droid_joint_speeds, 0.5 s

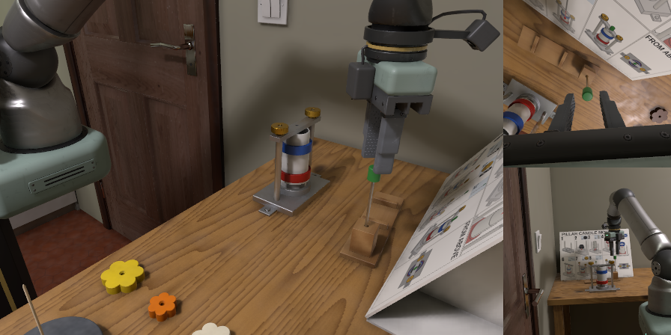R joints 64 48 -27 64 21 72 139, 174 -635 157, 1 0 -100, -76 -65 -1, 34. Torso joints 514. Camera -245 -762 349, 70 55 -46, 61 -79 0

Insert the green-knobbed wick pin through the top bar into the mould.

[0.00, 0.02, 0.01, 0.06, 0.02, -0.09, -0.02, 0.69, 0.000]
